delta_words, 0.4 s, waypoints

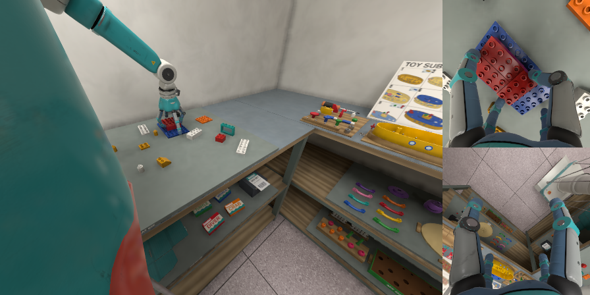R 521 -24 -135, 0 100 0, -61 0 79, 126, tips 0 -73 123, 72 0 123, 0 72 123, -72 0 123. L -216 284 603, -8 99 14, 81 -1 58, 57, tips 0 34 122, 76 0 122, 0 -36 122, -78 0 121. Base. Head 52 34. Camera 327, 0 57 82, 100 0 0

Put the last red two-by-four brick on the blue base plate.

R right 0t500500500i500500500m500500500r500500500 L down 3 near 1 close 15t500472488i500500500m500540481r500500500 B500500500 E500500
